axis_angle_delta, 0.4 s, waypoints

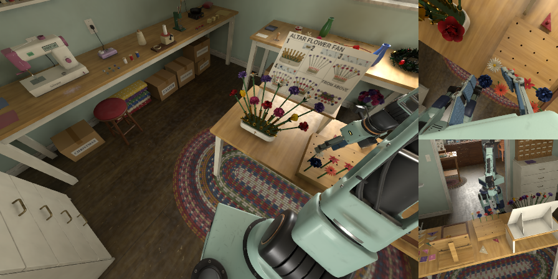R 480 -220 217, 13 12 -98, 48 -88 -5, 72. Base. Camera -13 157 787, 54 18 -82, 32 -95 0

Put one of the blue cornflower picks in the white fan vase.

position: 0.1 0.0 0.0
base: -3.8 0.3 0.0
